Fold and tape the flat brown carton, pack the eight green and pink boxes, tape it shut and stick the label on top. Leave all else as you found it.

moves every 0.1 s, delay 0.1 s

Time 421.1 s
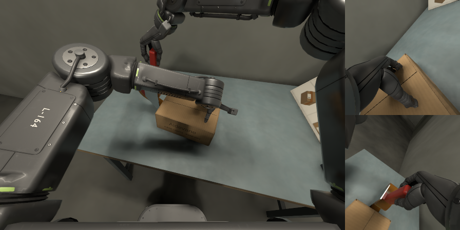C550 R487554357507600502409505541016t512522605i519550604m504552604r491536547l482535543e562507298 L541599338501600503460503409081t513510602i517412605m504410605r489410603l477412585e458537310 E500550

R506495497494502487500
R506492497496501490500t506538480i496480491m502479490
R505489498t505536481i494478491m505476488
R504490498 Lt501496501
R504494498t503535482i494476490
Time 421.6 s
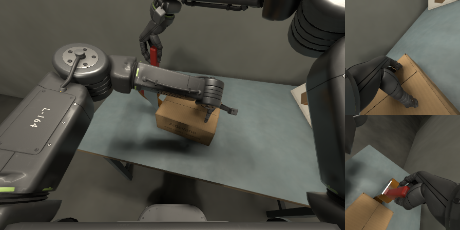C550 R488551356517598497411517541018t514525604i520555605m503556606r491536547l482535543e555506298 L542599338501600503459503409081t513510602i517412605m504410605r489410603l477412585e458537310 E500550

hold
Lm499511502
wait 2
Rt502534483 Lm498511502
hold
R504498499498501496500
R507493499498501497500 Lt501496501
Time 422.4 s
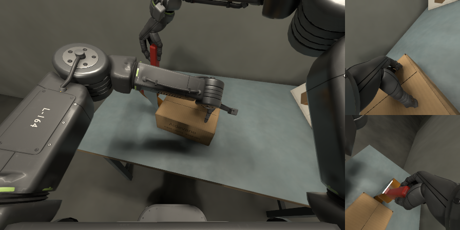C550 R488550356518598497411517541018t514525604i519556605m504557606r491536547l482535543e555506297 L542599338501600503459503409081t513510602i517412605m503410605r489410603l477412585e458537310 E500550

R511487499497501498500
R515483499497502499500 Lm499511501
R518482498497502500500
R521483497498502502500t501534483m500475487
R525485495499501504500
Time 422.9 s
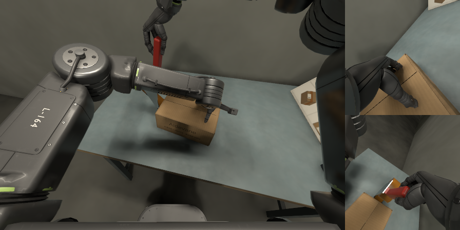C550 R492545356513599496410513542018t514526604i519556606m504557606r491536547l482535543e558505297 L542599338501600503459503409081t513511602i517412605m503410605r489410603l477412585e458537310 E500550

R529488493501501506500
R531492492501501508500 Lt501496500
R532496491502501509500 Lm499511502
R532498491502501510500 Lt501495501
R532500490502501510500
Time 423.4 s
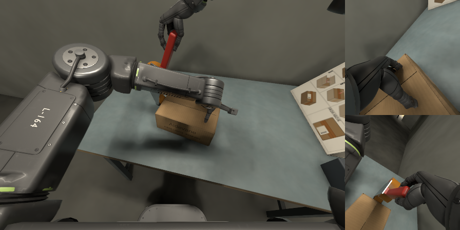C550 R503541354495600500410495543018t513525604i519556605m505557606r491536547l482535543e576504293 L541599338501600503459503409081t513511602i517412605m503410605r489410603l477412585e458537310 E500550

R531501490502500509500
R530503490502500509500
R529503490502500508500 Lt501495501m499512502
R526503490501500505500 Lm499512503
R524502490501500502500
